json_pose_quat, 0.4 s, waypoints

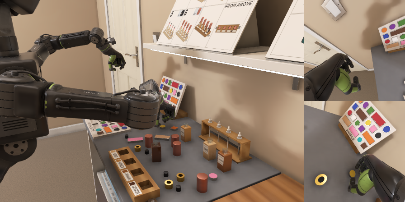R 555 -11 17, 0 0 -100, 87 49 0, 18, tips 17 24 107, 17 70 107, 6 43 75, -10 40 66, -21 39 60. L 480 378 211, 0 0 -100, -91 -42 0, 17, tips 17 -24 106, 17 -70 107, 6 -43 74, -10 -40 66, -21 -39 60. Base. Camera 126 -876 448, 38 87 -31, 91 -42 -4
{"right": {"position": [0.555, -0.011, 0.017], "rotation": [0.000, 0.504, 0.864, 0.000], "gripper": 0.018, "thumb": [0.017, 0.024, 0.107], "index": [0.017, 0.070, 0.107], "middle": [0.006, 0.043, 0.075], "ring": [-0.010, 0.040, 0.066], "little": [-0.021, 0.039, 0.060]}, "left": {"position": [0.480, 0.378, 0.211], "rotation": [0.001, 0.843, -0.537, 0.002], "gripper": 0.017, "thumb": [0.017, -0.024, 0.106], "index": [0.017, -0.070, 0.107], "middle": [0.006, -0.043, 0.074], "ring": [-0.010, -0.040, 0.066], "little": [-0.021, -0.039, 0.060]}, "base": [0.000, 0.000, 0.000]}

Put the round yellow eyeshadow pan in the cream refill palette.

{"right": {"position": [0.559, -0.011, 0.001], "rotation": [0.002, 0.504, 0.864, -0.001], "thumb": [0.017, 0.024, 0.106], "index": [0.017, 0.070, 0.108], "middle": [0.007, 0.043, 0.074]}, "left": {"rotation": [0.000, 0.843, -0.538, 0.002], "gripper": 0.018, "thumb": [0.017, -0.024, 0.107], "middle": [0.006, -0.044, 0.074]}}
